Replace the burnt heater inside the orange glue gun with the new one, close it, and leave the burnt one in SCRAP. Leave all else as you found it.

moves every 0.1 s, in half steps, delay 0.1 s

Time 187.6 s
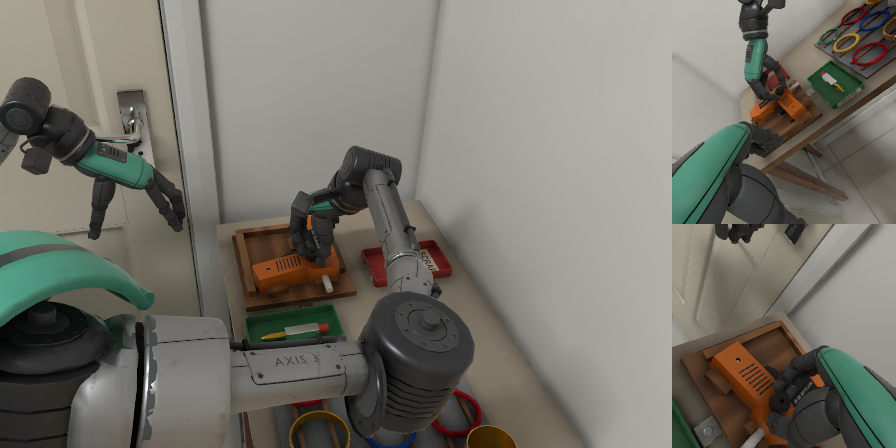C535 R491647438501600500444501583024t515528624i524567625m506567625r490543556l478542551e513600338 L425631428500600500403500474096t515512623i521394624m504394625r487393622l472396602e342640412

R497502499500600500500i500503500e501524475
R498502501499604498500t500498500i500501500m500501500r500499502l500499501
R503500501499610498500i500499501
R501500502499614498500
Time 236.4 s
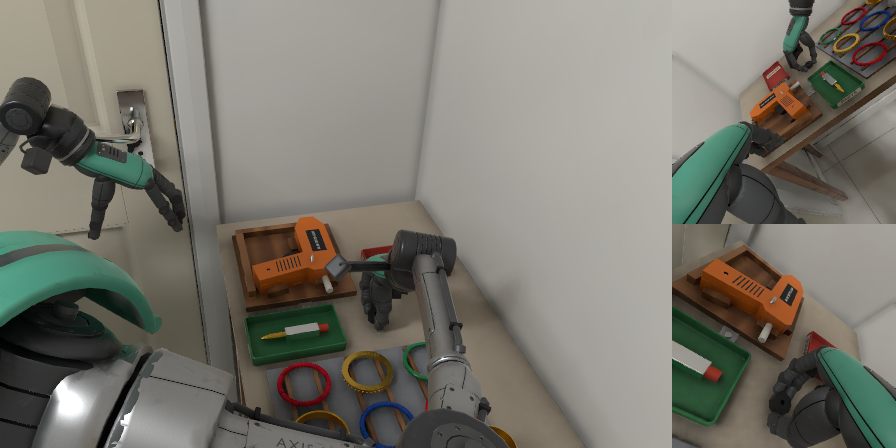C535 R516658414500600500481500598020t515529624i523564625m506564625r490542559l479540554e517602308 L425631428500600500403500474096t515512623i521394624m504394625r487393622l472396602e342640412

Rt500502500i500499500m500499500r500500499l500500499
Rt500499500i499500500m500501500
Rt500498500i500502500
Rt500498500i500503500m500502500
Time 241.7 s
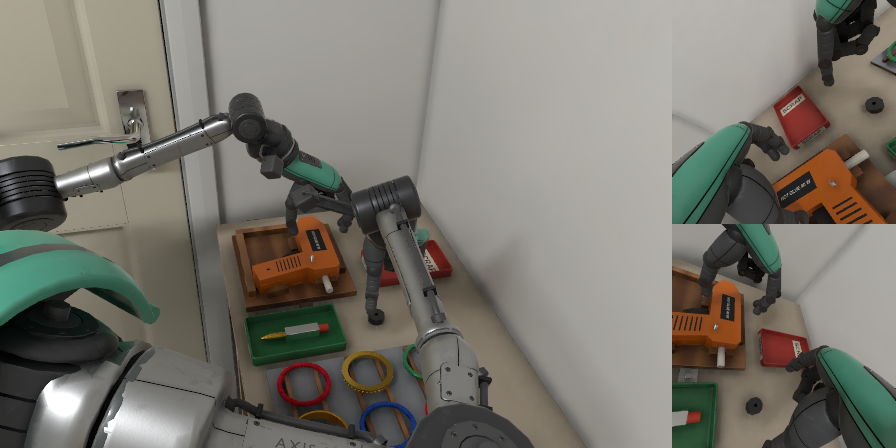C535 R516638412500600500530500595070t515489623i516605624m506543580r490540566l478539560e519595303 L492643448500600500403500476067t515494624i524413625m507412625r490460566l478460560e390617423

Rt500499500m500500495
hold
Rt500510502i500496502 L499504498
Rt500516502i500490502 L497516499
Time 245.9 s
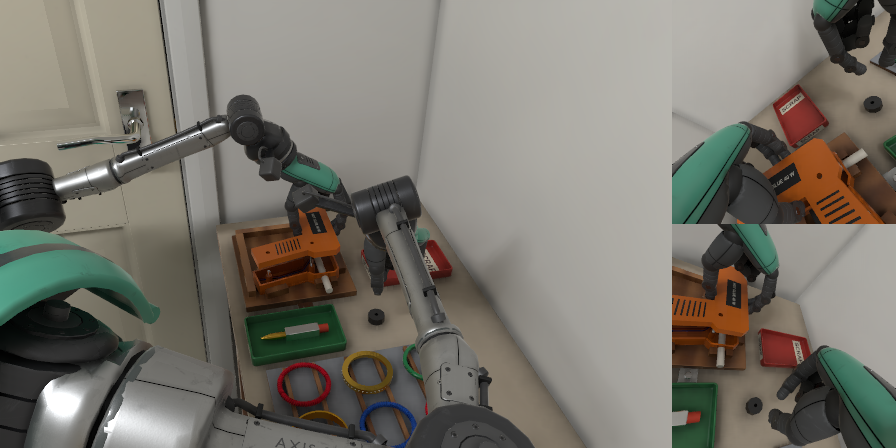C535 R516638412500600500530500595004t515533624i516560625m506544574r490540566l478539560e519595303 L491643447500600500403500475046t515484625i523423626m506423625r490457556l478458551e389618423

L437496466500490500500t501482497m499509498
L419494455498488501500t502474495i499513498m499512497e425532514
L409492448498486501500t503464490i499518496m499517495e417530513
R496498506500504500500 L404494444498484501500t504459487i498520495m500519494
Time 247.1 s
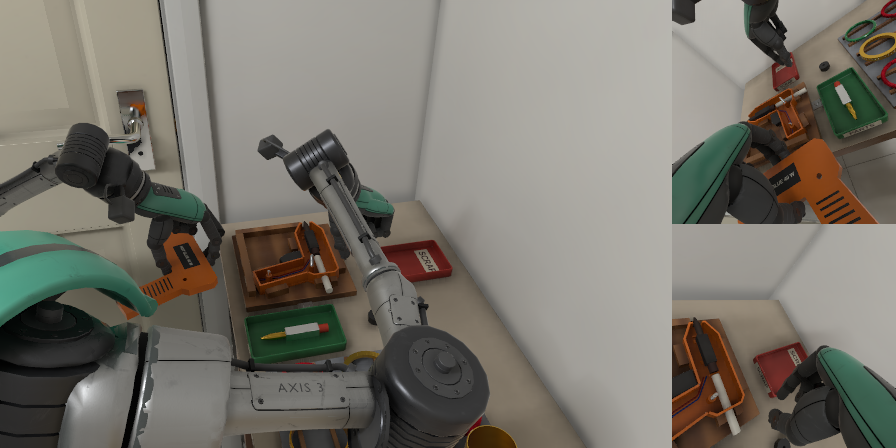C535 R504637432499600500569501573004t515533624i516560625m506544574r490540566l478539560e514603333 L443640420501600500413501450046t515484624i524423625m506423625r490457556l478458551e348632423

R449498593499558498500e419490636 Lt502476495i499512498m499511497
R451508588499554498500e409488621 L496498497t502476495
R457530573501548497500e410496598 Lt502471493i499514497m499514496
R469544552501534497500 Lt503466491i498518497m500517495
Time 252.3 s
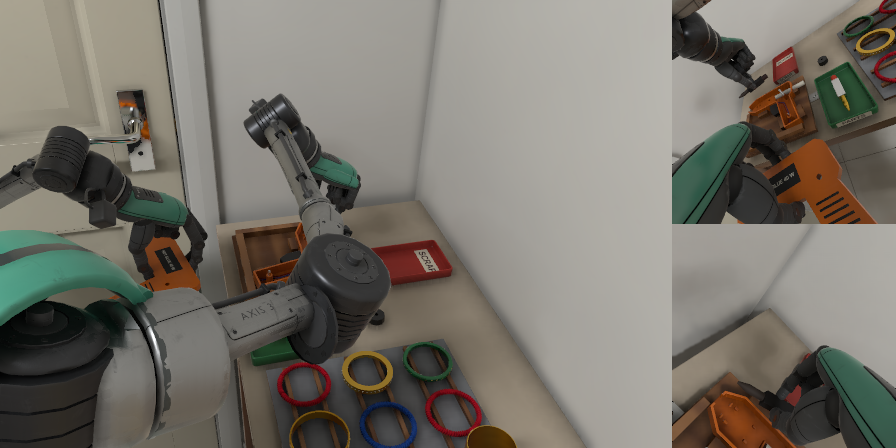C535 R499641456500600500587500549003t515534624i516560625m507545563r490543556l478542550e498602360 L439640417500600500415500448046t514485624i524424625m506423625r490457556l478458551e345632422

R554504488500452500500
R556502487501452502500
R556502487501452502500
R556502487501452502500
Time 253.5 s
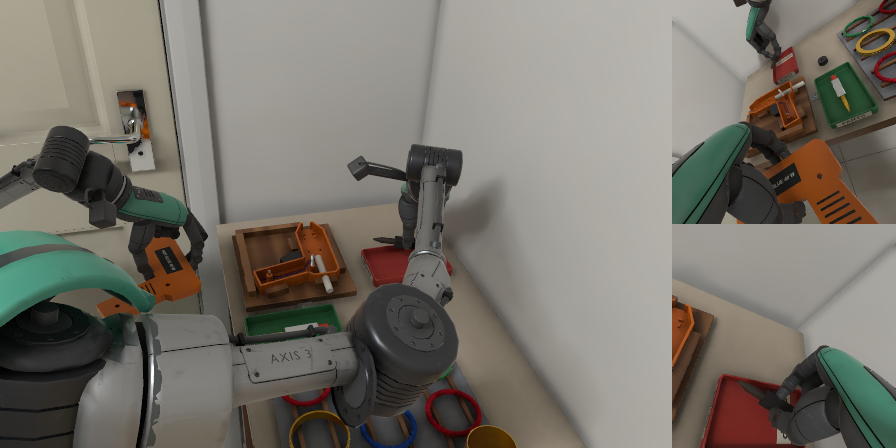C535 R531648448500600500510500600003t516534624i516559625m507545563r490543556l478542550e511602343 L439640417500600500415500448046t515485624i523424626m507424625r490457556l478458551e346632422

R500532500 Lt502469492i499515497m499514496
R499524498 Lt502468492i499516497m499515496
Lt502467491m499515495
hold
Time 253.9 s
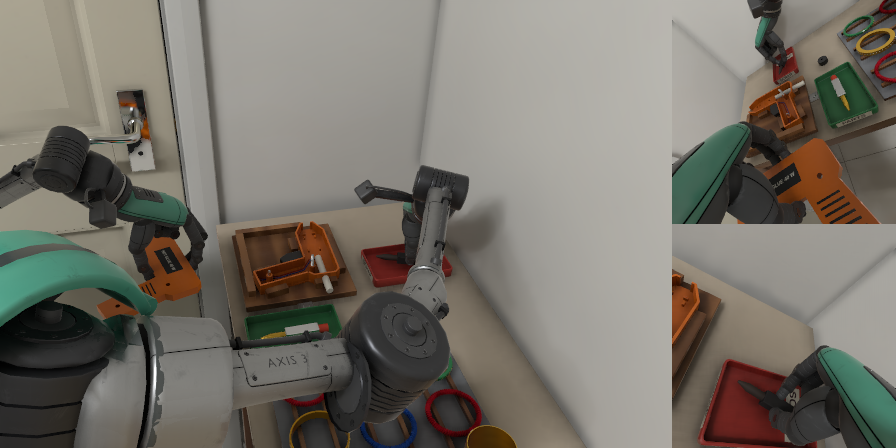C535 R532656448500600500506500600003t516534624i516559625m507545563r490543556l478542550e509605343 L439640417500600500415500448046t515485624i524424625m506424625r490457556l478458551e346632422

R500498500 Lt502468492i498516497
hold
hold
Rt501509497i501491497
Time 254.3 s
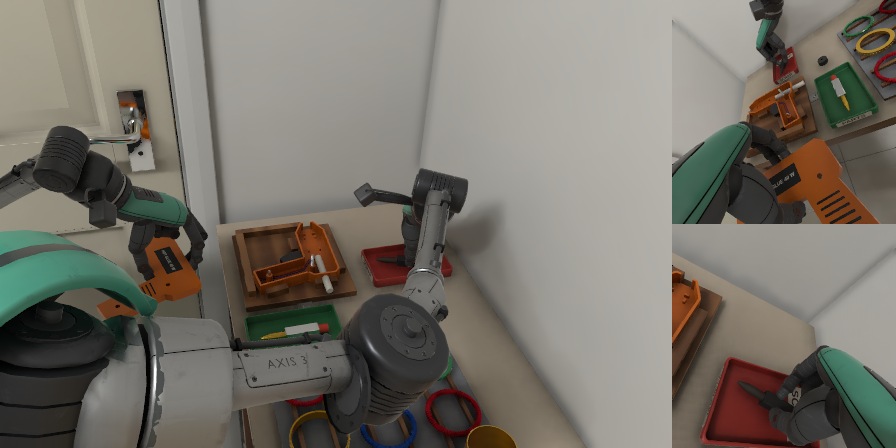C535 R532656448500600500506500600003t516534624i516559625m507545563r490543556l478542550e509605343 L439640417500600500414500448046t515485625i523424625m506424625r490457556l478458551e346632422

R500500500t501500500i500499500
Rt500499500i500501500
Rt500499500i500502500
Rt500499500i500502500
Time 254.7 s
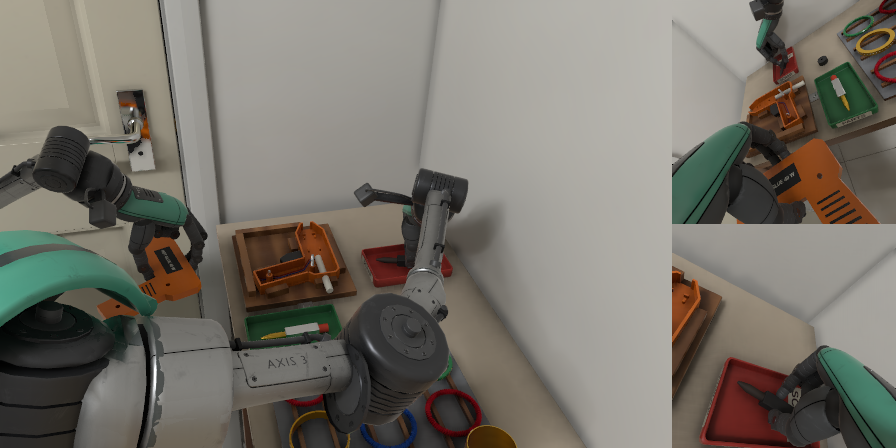C535 R532656448500600500506500600006t516532624i516561625m507545563r490543556l478542550e509605343 L439640417500600500415500448046t515485625i523424625m506424625r490457556l478458551e346632422

Rt500498500i500503500
Rt500497500i500503500
Rm500500502r500499502l500499501
Rt500498500i499501500m500499506r500498504l500499503
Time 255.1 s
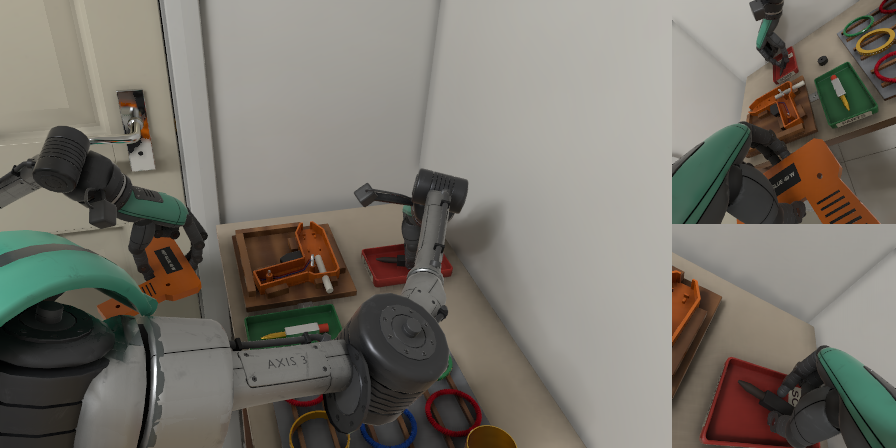C535 R532656448500600500506500600010t515530624i516564625m507545563r490543556l478542550e509605343 L439640417500600500415500448046t515485625i523424625m506424625r490457556l478458551e346632422

Ri499501500m500498507r500499503l501498506
Rm500498505r500499506l500499504
Rm500499504r500499505
Rm500499503r500500504l500500502
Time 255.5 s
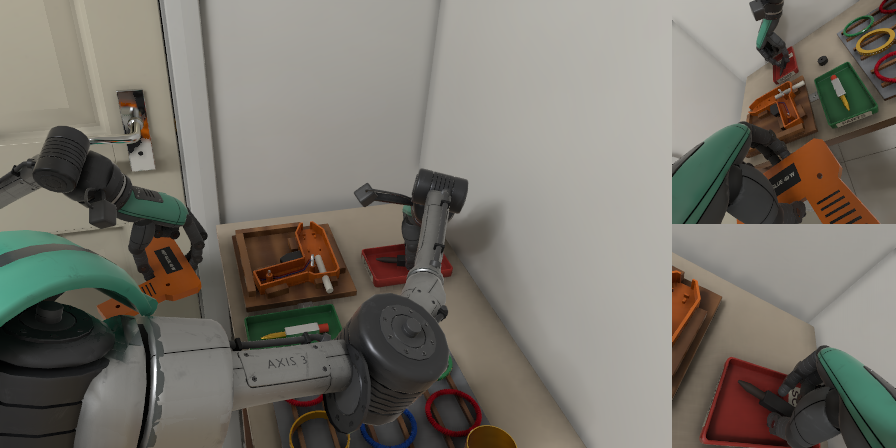C535 R532656448500600500506500600011t515528624i515566625m507543570r490541562l478540556e509605343 L439640417500600500415500448046t515485625i523424625m506424625r490457556l478458551e346632422

Rm500500502r500500502
Rm500500502r500500502
R500496500l500500502
R500482500m500501502
R497464499 Lt501469492m500514496
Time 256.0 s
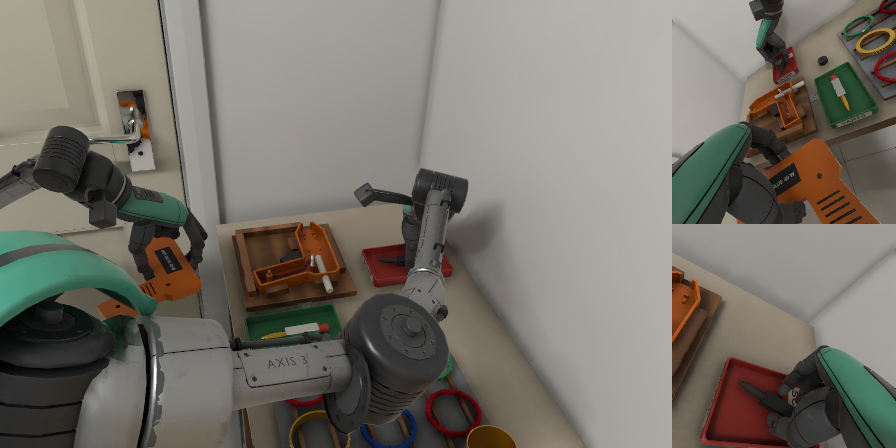C535 R532656448500600500506500600011t515528624i515566625m507542573r490541565l478540558e509605343 L439640417500600500415500448046t515485625i523424625m506424625r490457556l478458551e346632422

R491448491500498500500l501500501
R483444477500494500500l501499501e520480473
R462456452500488500500e528486442
R440476429498484501500
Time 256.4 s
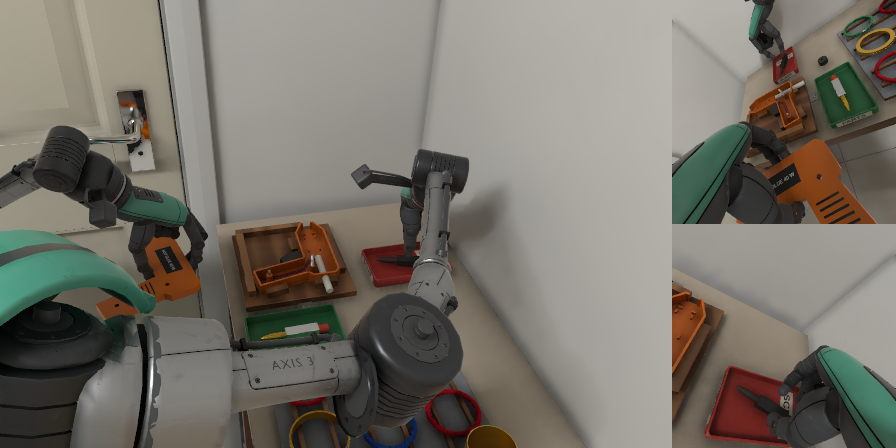C535 R530646445501600501504499600011t515528624i515566625m507543574r490541565l479539559e511603340 L439640417500600500414500448046t514485624i523424625m506423625r490457556l478458551e346632422

R426492414498480501500r500500501
R422494411499478503500
R421496409499478503500
R422496411499478503500
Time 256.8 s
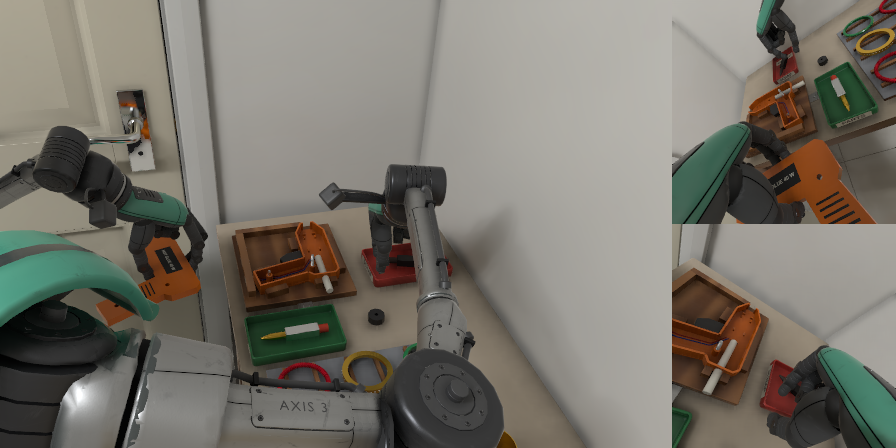C535 R513643426501600501489499599011t515528624i515566625m507543574r490541566l479539560e517602318 L439640417500600500414500448046t514485624i523424625m506423625r490457556l478458551e345632422

R426496414498480501500
R434494421498480501500e505476431
R448496438499484503500e503476450
R465498459499490503500
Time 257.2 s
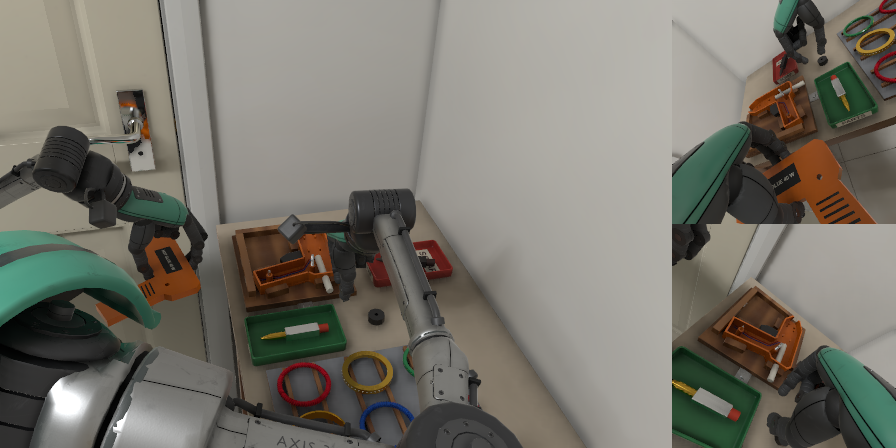C535 R501642412501600500477500597011t515528624i515566625m507543574r490541566l479539560e518599307 L439640417500600500415500448046t514485624i523424625m506423625r490457556l478458551e345632422

R482500480
hold
hold
hold
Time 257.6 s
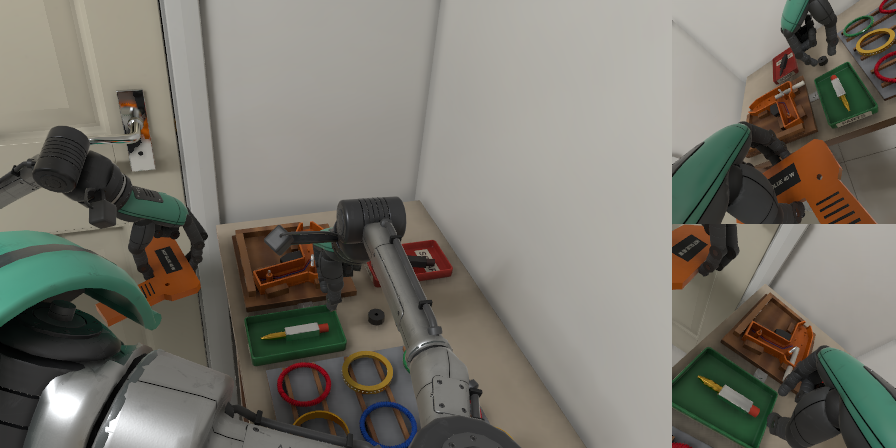C535 R497642408500600500474500597011t515528624i515566625m507543574r490541566l479539560e518597302 L439640417500600500415500448046t514485624i523424625m506423625r490457556l478458551e346632422

R490508498
R480518494
R466530489
R460536486
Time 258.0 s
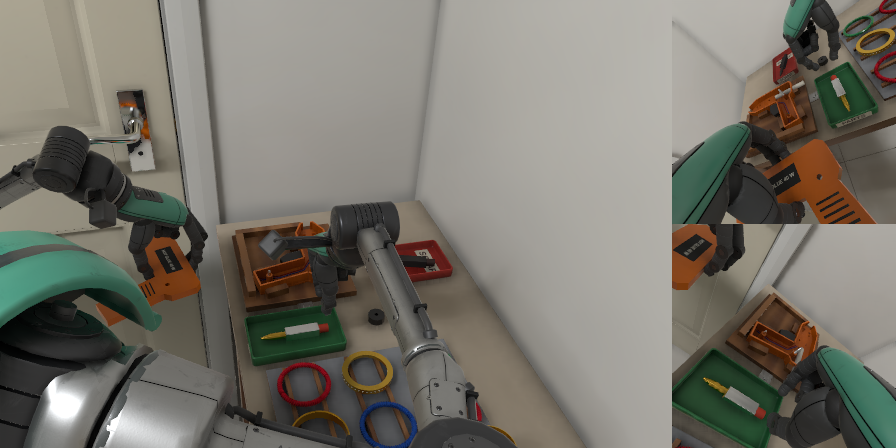C535 R495645408500600500474500597011t515528624i515566625m507543574r490541566l479539560e518597302 L439640417500600500414500448046t514485624i523424625m506423625r490457556l478458551e346632422

R463536487
R472532491
R482526495
R490522498
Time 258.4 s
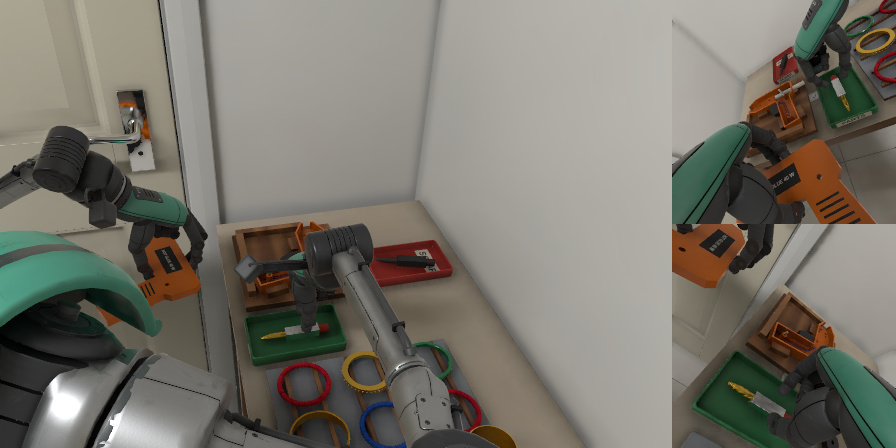C535 R488652406500600500474500597011t515528624i515566625m507543574r490541566l479539560e517599301 L439640417500600500415500448046t514485624i523424625m506423625r490457556l478458551e346632422

R497518499
R500518500 Lt503469492i499515497
hold
hold
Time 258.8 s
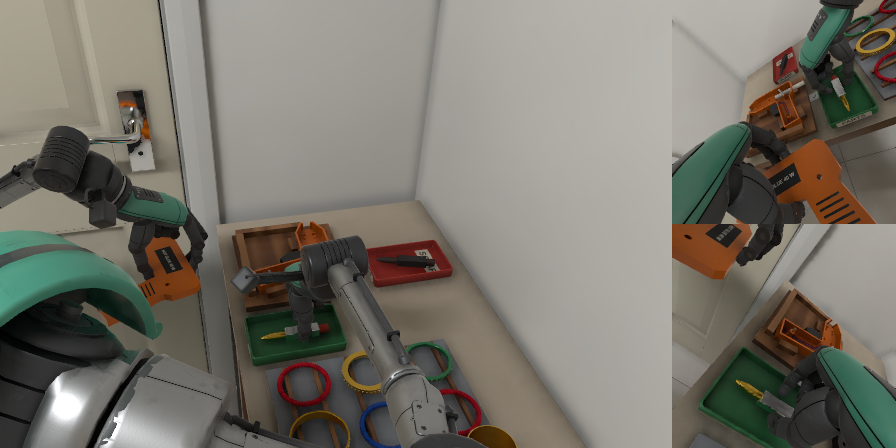C535 R487656406500600500474500597011t515528624i515566625m507543574r490541566l479539560e517601301 L439640417500600500415500448046t514485624i523424625m506423625r490457556l478458551e346632422

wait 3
R499500498t500505500i500495500
R499500498500498500500
Ri500495500
Rt500504500i501495500
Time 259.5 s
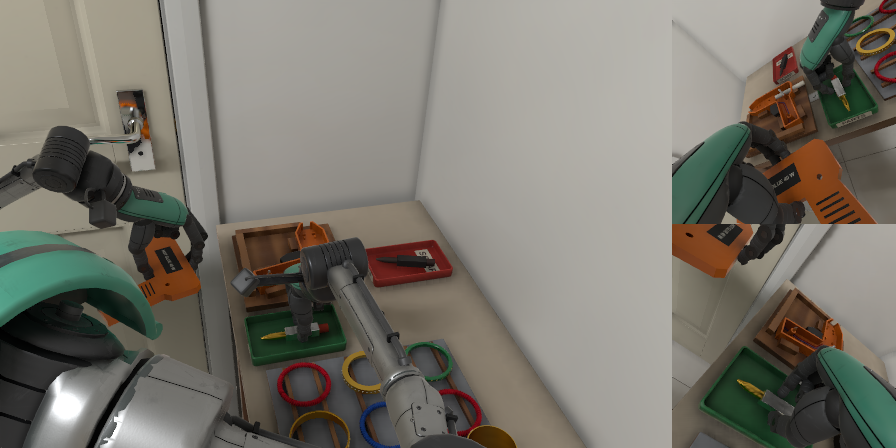C535 R487656405500600500473500596006t515532624i515562626m507543574r490541566l479539560e517601301 L439640417500600500415500448046t514485624i523424625m506423625r490457556l478458551e346632422

Rt500502499i501497499
Rt500507498i501493498m500500499r500500498l500500499
Rt501511496i502489496m500500497r500500497l500500497
Rt501513496i502488496l501500497
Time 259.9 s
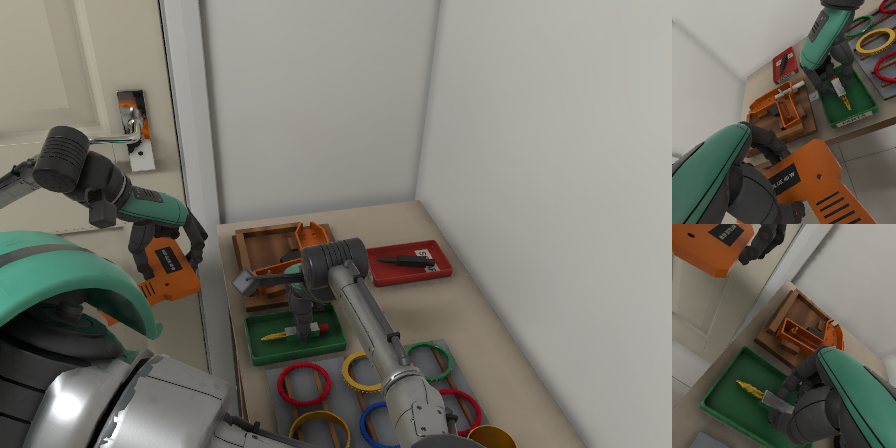C535 R487656405500600500473500596004t515533624i516560625m507543573r490541565l479539559e517601301 L439640417500600500415500448046t514485624i523424625m506423625r490457556l478458551e346632422

Rt501513496i502488496m500500497r500500497
R499494498m500500497r500500497l501501497
R499486498m500500497
R500470500m500500497r500500497
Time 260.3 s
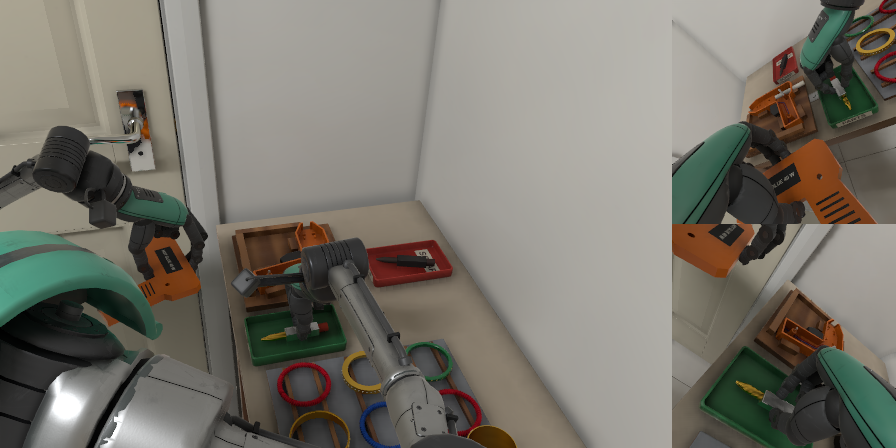C535 R487655405500600500473500596003t515534624i516560625m507544569r491540562l479540555e517601301 L439640417500600500415500448046t514485624i523424625m506423625r490457556l478458551e346632422

R500452500m500500497r499500497l500500498 Lt504469492
R500440509500506500500
R501434521500518500500m500500497r500501497l500500498
R500446538500532500500
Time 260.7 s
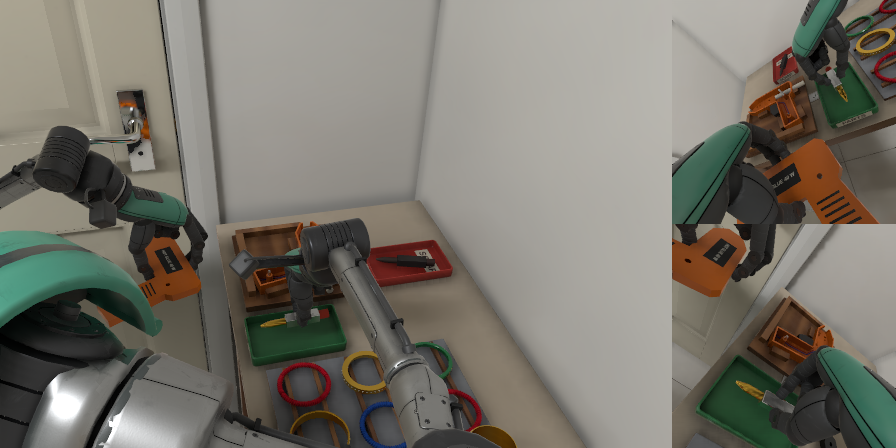C535 R487647406500600500474500597003t515534624i516560625m507544566r490540559l479540553e518599301 L439640417500600500415500448046t515485624i523423625m506424625r490457556l478458551e346632422

R503468547499542498500
R502490555499548498500t502512497m500501498r499501499l500501499
R502498556499550498500
R502500555499550498500
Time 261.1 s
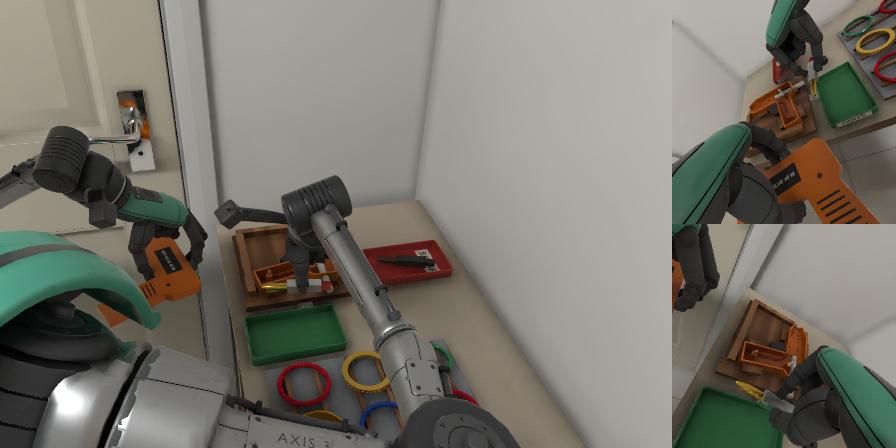C535 R488640416500600500505500600003t515534624i516560625m507544564r490542557l479540552e517603314 L439640417500600500415500448046t516485624i523423625m506424625r490457556l478458551e346632422

R502500555501550497500t502512496r500501499l500501499e488516572
R502500555501550497500
R502498556501550497500
R502498555499550498500
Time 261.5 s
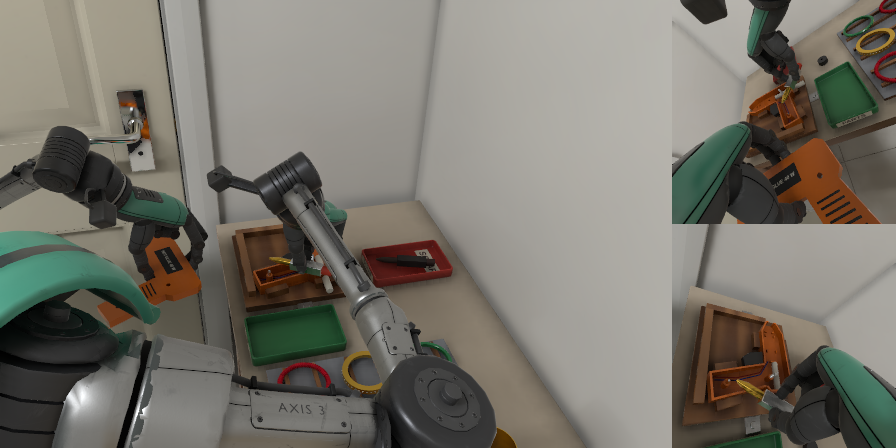C535 R488640426500600500535500594003t516534624i516560625m507545563r490542556l478542551e515605325 L439640417500600500415500448046t516485624i523423625m506424625r490457556l478458551e346632422

R502500555499550498500
R502500555501550497500
R502500555501550497500
R502498555501550497500
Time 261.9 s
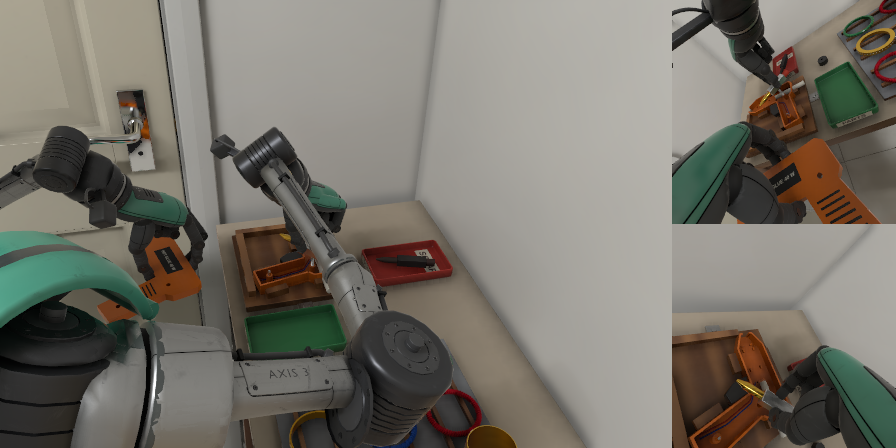C535 R489640437500600500565500576003t516534624i516560625m507545563r490543556l478542551e509608342 L439640417500600500415500448046t516485624i523423625m506424625r490457556l478458551e346632422

R500498555499550498500 Lt501468492i499516497
R500500555499548498500
R502500556501548497500
R503506552501546497500e441480566
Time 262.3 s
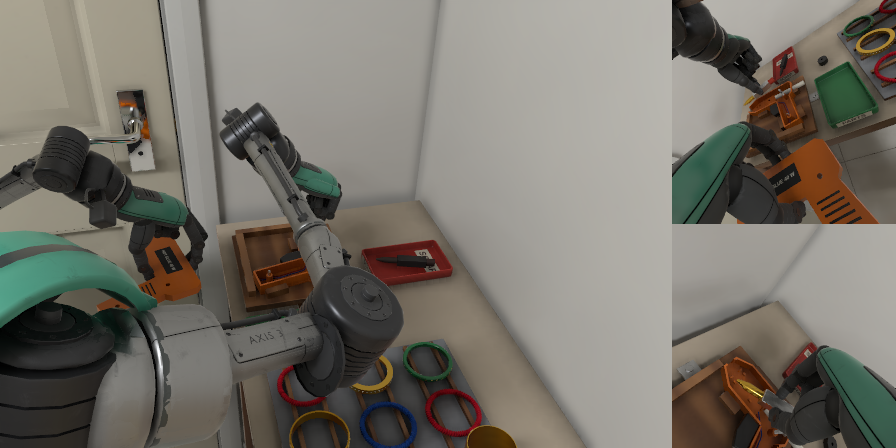C535 R489640448500600499587501549003t516534624i516560625m507545563r490543556l478542551e499607357 L439640417500600500415500448046t515484624i524424625m506423625r490457556l478458551e346632422

R501518544502540499500 Lt503469492i498515497
R500530529502526499500
R502540513502512499500
R501538502
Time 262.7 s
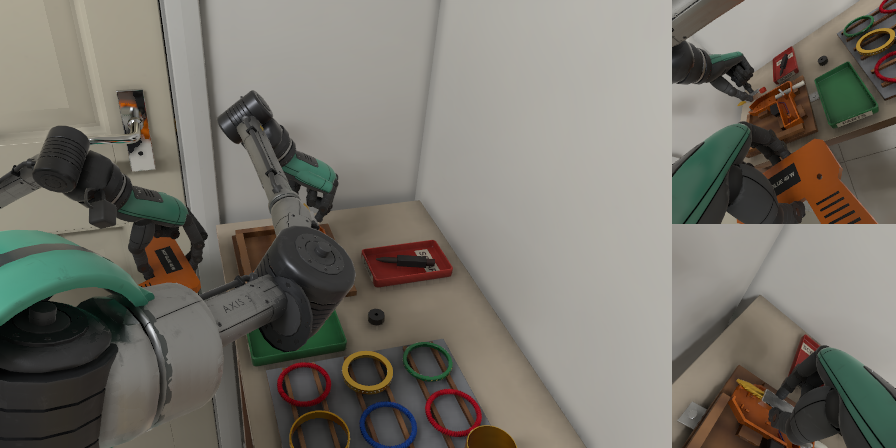C535 R489644457500600500597500524003t516534624i516560625m507545563r490543556l478542551e488605369 L439640417500600500415500448046t515484624i523423625m506423625r490457556l478458551e346632422

R501532497500500500500
R499520498
hold
hold
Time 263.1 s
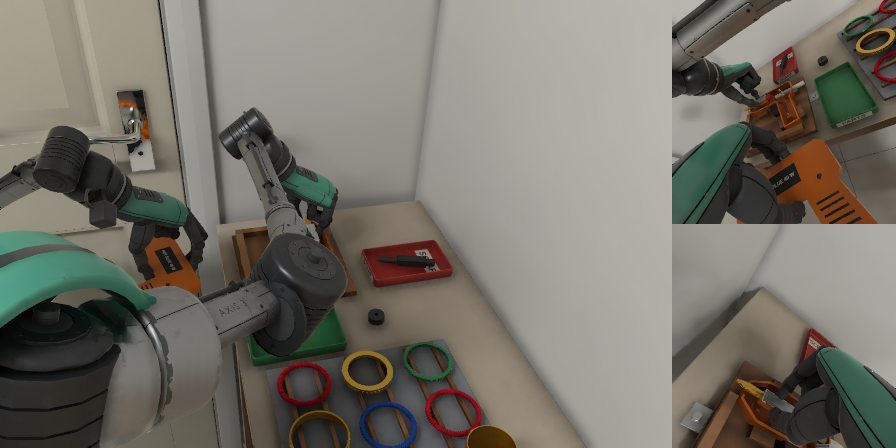C535 R490650457500600500598500522003t516534624i516560625m507545563r490543556l478542551e486607369 L439640417500600500415500448046t515484624i523423625m506423625r490457556l478458551e346632422

hold
hold
R503500501502500508500
R504502500505500515500
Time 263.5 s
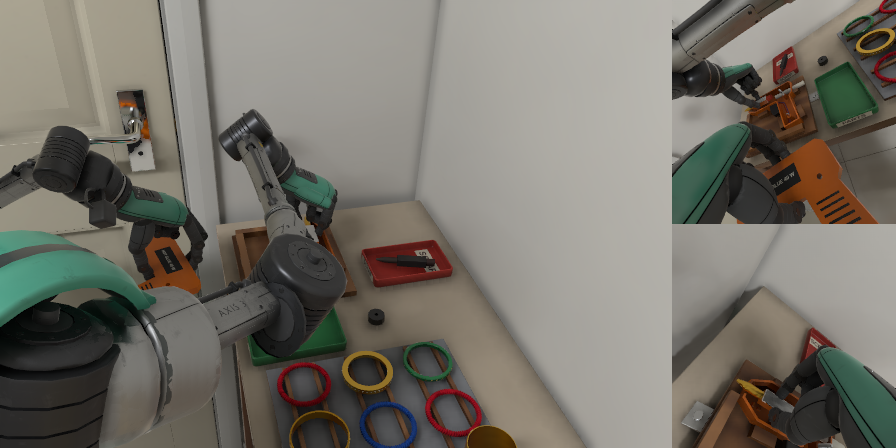C535 R489651457500600500597500522003t516534624i516560625m507545563r490543556l478542551e486608368 L439640417500600500415500448046t515484624i523423625m506423625r490457556l478458551e346632422

R506502499505498520500
R504502498505498520500
R502502499502496514500
R500506500
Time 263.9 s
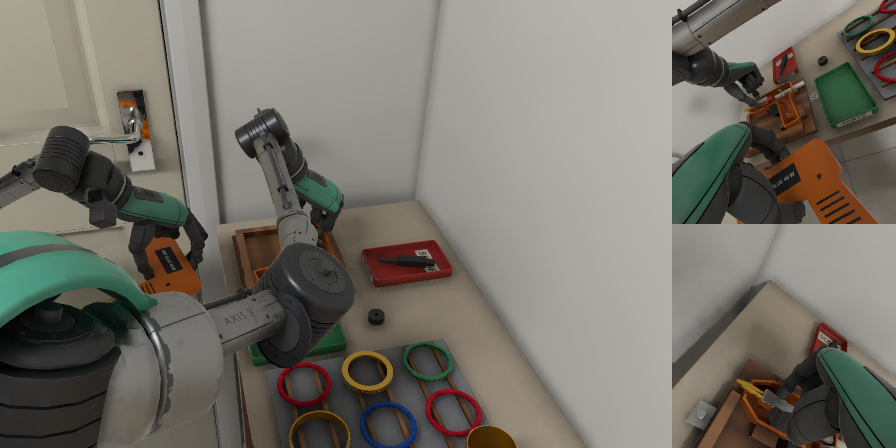C535 R490651457486599503596513524003t516534624i516560625m507545563r490543556l478542551e489609366 L439640417500600500415500448046t515484624i523423625m506423625r490457556l478458551e346632422

R502504499501496502500
R503502496
R505502496499498498500
R503502496498498496500
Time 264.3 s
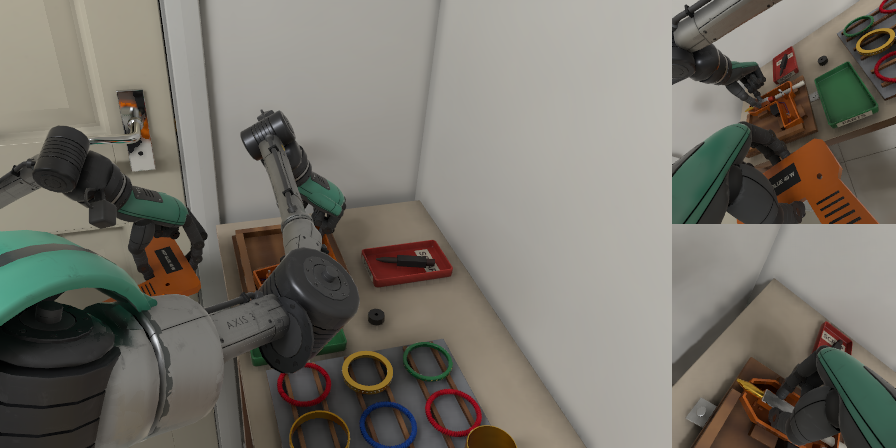C535 R490652457485599503596514526003t516534624i516560625m507545563r490543556l478542551e489610365 L439640417500600500415500448046t515484624i523423625m506423625r490457556l478458551e346632422

R502504499496500491500
R497506499496502486500
R496508500497502484500
R496508500497502484500
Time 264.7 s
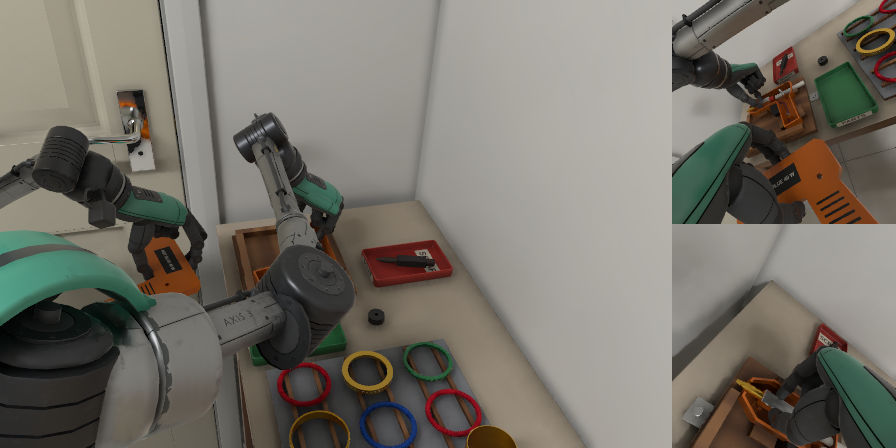C535 R490653457493600501597506525003t516533624i516559625m507545563r490543556l478542551e488609366 L439640417500600500415500448046t515484624i523423625m506423625r490457556l478458551e346632422

hold
R501502502500500496500
hold
R502502499500500500500
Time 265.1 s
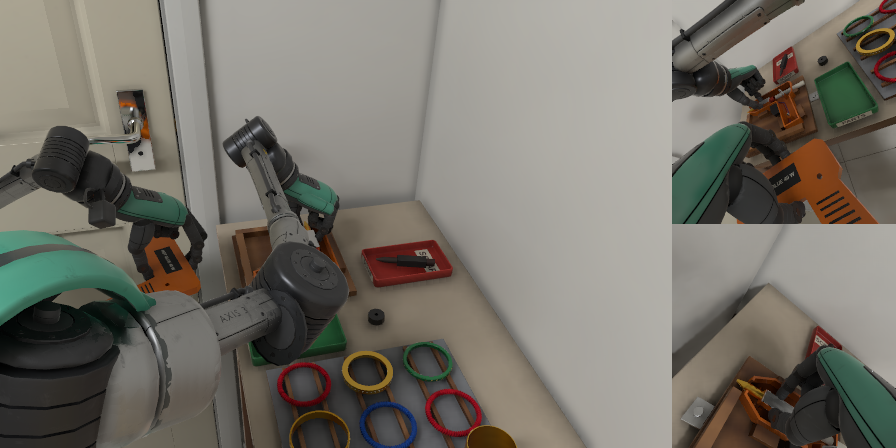C535 R490653457498600500597501525004t516533624i516559625m507545563r490543556l478542551e487609367 L439640417500600500415500448046t515484624i523423625m506423625r490457556l478458551e346632422

hold
Rt501506498i500495498
R500500500t499500500i500499500
R500498500t500499500i500501500
R500496500t500499500i500502500
R500496500t500498500i500503500
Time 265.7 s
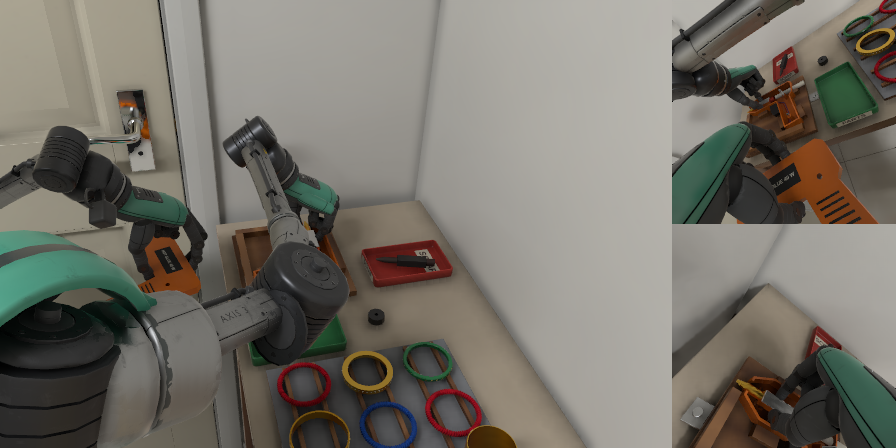C535 R490653457498600500597502525005t516532624i516559625m507545563r490543556l478542551e487609367 L439640417500600500415500448046t515484624i523423625m506423625r490457556l478458551e346632422

R500496500t500497500i500503500
R500494500i499504500
R500494500t500497500
R500492500i499504501
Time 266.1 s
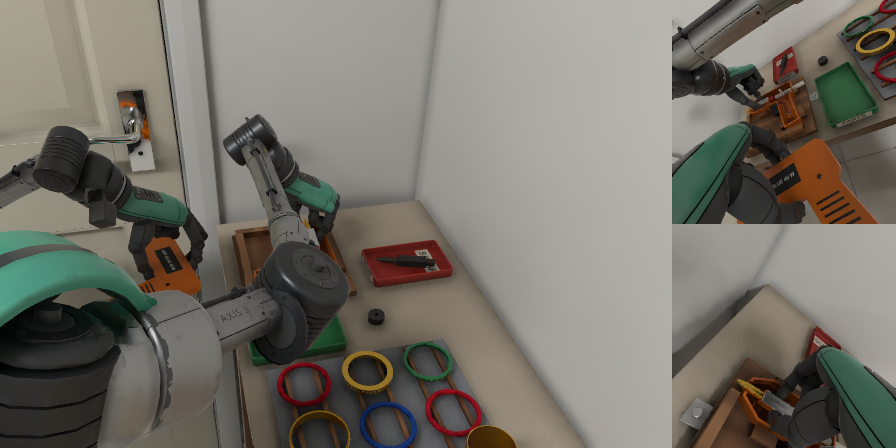C535 R490652457498600500597502525007t516531624i516561625m507545563r490543556l478542551e487609367 L439640417500600500415500448046t515484624i523423625m506423625r490457556l478458551e346632422

R500488500t500497500
R501480497e507486501
R500470496t500499500m500500501
R503460483t500501500m500500502r500498503l500499501
